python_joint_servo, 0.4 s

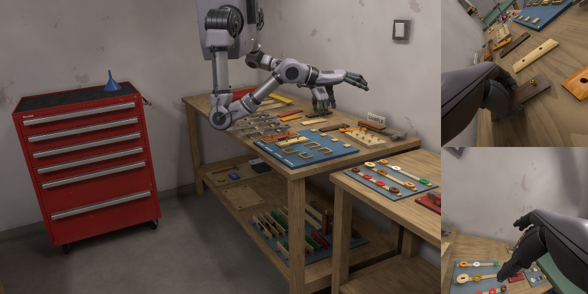R joints -5 12 136 18 -59 3, 494 -250 276, 53 18 -83, 82 13 56, 96, tips 15 -12 123, 26 105 124, 5 106 125, -16 106 122, -40 102 103. L joints -20 47 106 72 -54 -50, 347 399 15, -1 0 -100, -64 77 0, 32, tips 15 -23 124, 23 -70 125, 5 -70 125, -11 -40 63, -27 -38 57. Torso joints 600. Base. Camera 493 -1555 606, -33 87 -36, 94 32 -8
right.servo_j([-0.087, 0.207, 2.375, 0.317, -1.028, 0.044])
right.gripper.move(0.096)
right.move_thumb(0.015, -0.012, 0.123)
right.move_index(0.026, 0.105, 0.124)
right.move_middle(0.005, 0.106, 0.125)
right.move_ring(-0.016, 0.106, 0.122)
right.move_little(-0.040, 0.102, 0.103)
left.servo_j([-0.351, 0.814, 1.843, 1.251, -0.949, -0.873])
left.gripper.move(0.032)
left.move_thumb(0.015, -0.023, 0.124)
left.move_index(0.023, -0.070, 0.125)
left.move_middle(0.005, -0.070, 0.125)
left.move_ring(-0.011, -0.040, 0.063)
left.move_little(-0.027, -0.038, 0.057)
torso.move(0.600)
base.move(0.000, 0.000, 0.000)

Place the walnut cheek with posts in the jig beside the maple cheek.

right.servo_j([-0.086, 0.204, 2.374, 0.316, -1.029, 0.042])
left.servo_j([-0.407, 0.937, 1.934, 1.296, -0.889, -0.778])
left.gripper.move(0.017)
left.move_thumb(0.016, -0.034, 0.122)
left.move_index(0.022, -0.064, 0.124)
left.move_middle(0.005, -0.066, 0.124)
left.move_ring(-0.011, -0.040, 0.059)
left.move_little(-0.027, -0.038, 0.054)
